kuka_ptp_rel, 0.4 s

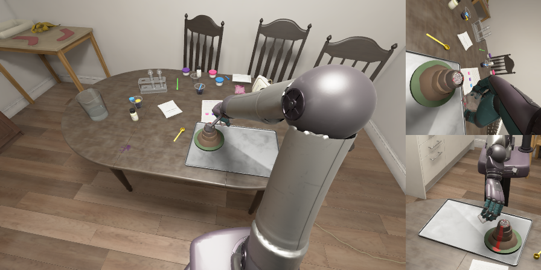R joints 12 23 17 107 -47 10 7, 597 6 134, 21 -38 -90, 87 50 -1, 35, tips 15 21 124, 21 71 126, 3 71 126, -13 65 122, -28 67 109. Torso joints 570. Camera 20 148 694, 66 -5 -75, -7 -100 0

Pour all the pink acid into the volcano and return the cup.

PTP_REL {A1 27.26, A2 8.00, A3 23.43, A4 -4.07, A5 19.35, A6 8.75, A7 -25.88}
GRIP(20.6)
